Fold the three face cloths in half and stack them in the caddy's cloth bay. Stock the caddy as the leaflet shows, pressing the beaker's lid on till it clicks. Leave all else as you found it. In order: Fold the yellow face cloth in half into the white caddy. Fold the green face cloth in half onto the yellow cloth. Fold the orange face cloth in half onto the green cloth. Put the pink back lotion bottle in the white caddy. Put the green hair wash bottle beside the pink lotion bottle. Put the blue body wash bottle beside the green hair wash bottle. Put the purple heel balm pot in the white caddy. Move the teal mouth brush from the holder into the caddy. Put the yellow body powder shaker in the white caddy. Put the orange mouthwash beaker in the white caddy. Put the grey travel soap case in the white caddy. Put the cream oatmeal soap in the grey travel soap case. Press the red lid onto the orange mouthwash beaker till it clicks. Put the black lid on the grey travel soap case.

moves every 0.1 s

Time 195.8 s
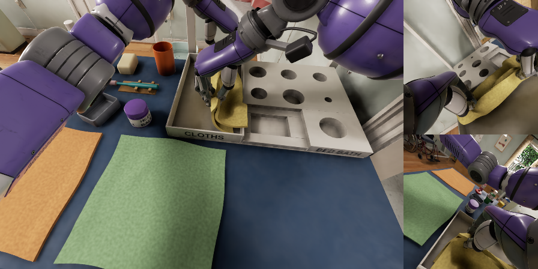C556 R506570321500600500401500512002t517536626i522553627m508551627r488548622e592534282 L512570360500600500401500512000t515453621i521448625m503444624r488451622e451543307 E508556

R493505500 L493505501
R493506500 L493505501
R493506501 L493506501
R493506501 L493506501
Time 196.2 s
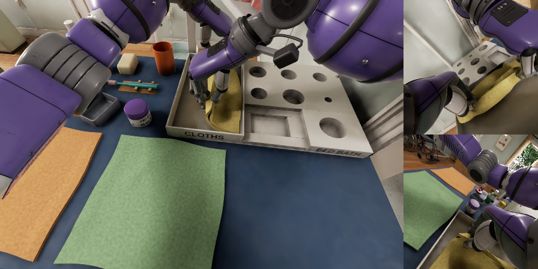C556 R504572321500600500401500512002t517536626i522553627m508552627r488548622e590535283 L509572360500600500401500512000t515453621i521448625m503444624r488451622e449545307 E508556

R493506501 L492506501e493501500
R494505501 L493505501e493500500
R496503500
hold
